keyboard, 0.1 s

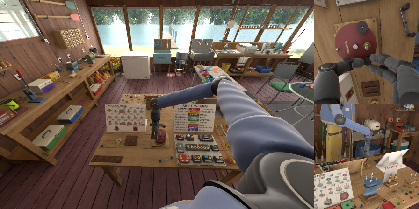R -13 831 567, 0 100 0, -23 0 -97, 13, tips 0 -18 158, 15 17 160, -15 17 160. Base. Camera 935, 0 63 77, 100 0 0

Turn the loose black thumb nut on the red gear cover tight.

> e10 x13 middle 0 -1 0
